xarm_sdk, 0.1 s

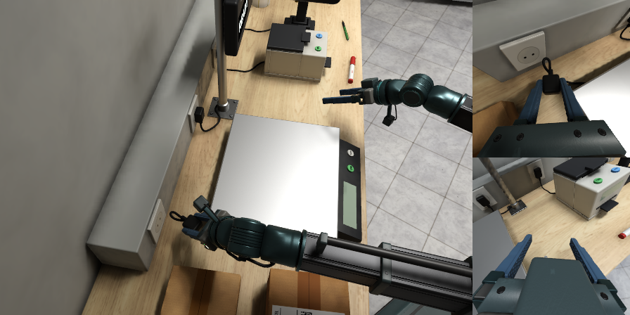R 796 72 108, 78 25 -58, 12 -96 -25, 80. L 692 633 75, 68 17 -72, 34 -94 10, 35. Camera 312 773 887, 48 -34 -81, -57 -82 1
right.set_servo_cartesian([796.2, 71.8, 108.4, -156.7, -51.0, -11.2])
right.set_gripper_position(850)
left.set_servo_cartesian([692.2, 633.4, 75.0, 171.9, -43.6, 25.5])
left.set_gripper_position(372)

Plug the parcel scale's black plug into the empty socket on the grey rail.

right.set_servo_cartesian([796.0, 71.8, 108.7, -156.7, -51.0, -11.2])
left.set_servo_cartesian([693.2, 630.9, 88.2, 185.3, -48.3, 9.3])
left.set_gripper_position(0)
